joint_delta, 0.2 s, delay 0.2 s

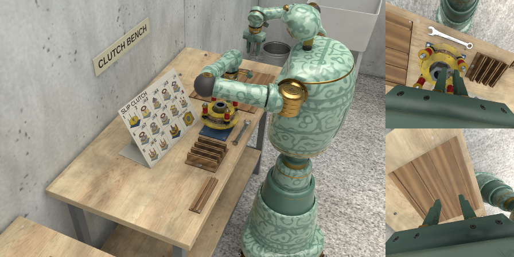R joints 119 80 -112 119 -121 110 -76, 369 -390 216, 0 0 -100, -98 20 0, 43. L joints 101 20 -97 116 125 -100 132, 346 33 189, 0 1 -100, -10 99 1, 16. Torso joints 405. Base. Camera -143 1514 1273, 32 -71 -63, -91 -41 -1

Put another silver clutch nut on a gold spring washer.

R498500499500501496502500 L502369491405497527605484 T502 B500500500
